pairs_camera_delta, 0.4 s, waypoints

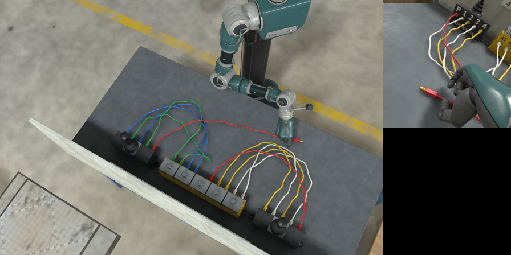R 467 51 1818, 33 42 85, -25 90 -35, 13, tips 17 27 106, 17 67 108, 7 43 74, -10 40 66, -21 39 59. Base. Camera 1760, -9 -38 -92

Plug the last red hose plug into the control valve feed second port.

position x=+17 y=+4 z=+3 rotation rx=+0.1 ry=+0.0 rz=+0.0 grip=+1 thumb thumb_x=+0 thumb_y=+0 thumb_z=+0 index index_x=+0 index_y=+0 index_z=+0 middle middle_x=+0 middle_y=+0 middle_z=-1 ring ring_x=+0 ring_y=+0 ring_z=+0 little little_x=+0 little_y=+0 little_z=+0 | base forward=+0 left=+0 turn_left=+0.0
